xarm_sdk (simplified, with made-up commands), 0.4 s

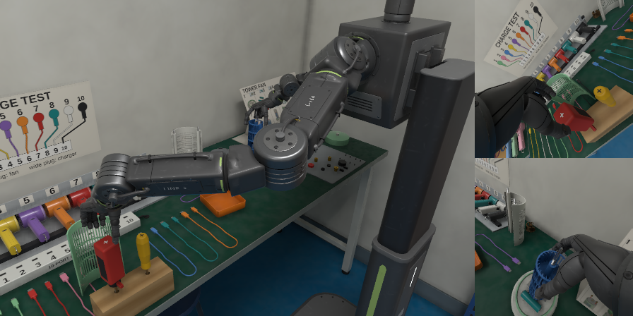R 549 -52 999, -9 37 -93, 98 22 -1, 74, tips 13 -4 104, 20 83 105, 6 82 105, -8 34 55, -19 33 48. L 280 707 1053, -1 9 -100, -100 4 1, 61, tips 13 -3 104, 18 -76 105, 4 -76 106, -10 -76 102, -23 -75 92. Base. Camera -360 953 1582, 62 -62 -48, -70 -72 2
right.set_servo_cartesian([548.8, -51.9, 999.3, -179.3, -22.3, 102.5])
right.set_gripper_position(781)
right.move_thumb(12.6, -4.1, 104.3)
right.move_index(20.4, 82.9, 105.2)
right.move_middle(5.5, 82.2, 105.3)
right.move_ring(-8.2, 33.7, 54.6)
right.move_little(-18.5, 33.5, 48.1)
left.set_servo_cartesian([280.5, 707.2, 1052.7, 179.2, 5.0, -92.6])
left.set_gripper_position(641)
left.move_thumb(12.7, -2.6, 104.4)
left.move_index(17.5, -75.8, 105.5)
left.move_middle(3.6, -76.2, 105.7)
left.move_ring(-10.3, -76.4, 102.5)
left.move_little(-22.8, -75.5, 91.5)
base.move(0.0, 0.0, 0.0)

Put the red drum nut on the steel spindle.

right.set_servo_cartesian([552.2, -64.0, 1022.3, -179.3, -22.3, 102.5])
right.set_gripper_position(785)
right.move_thumb(12.9, -4.1, 104.3)
right.move_index(20.4, 83.1, 105.1)
right.move_middle(5.5, 83.1, 105.2)
right.move_ring(-8.2, 33.8, 55.3)
right.move_little(-17.6, 32.5, 49.9)
left.set_servo_cartesian([280.4, 707.2, 1052.7, 179.2, 5.0, -92.6])
left.move_thumb(13.2, -2.5, 104.5)
left.move_index(18.0, -75.6, 105.5)
left.move_middle(3.7, -77.0, 105.7)
left.move_ring(-10.2, -76.6, 102.5)
left.move_little(-22.8, -77.2, 90.6)
base.move(0.0, 0.1, 0.0)
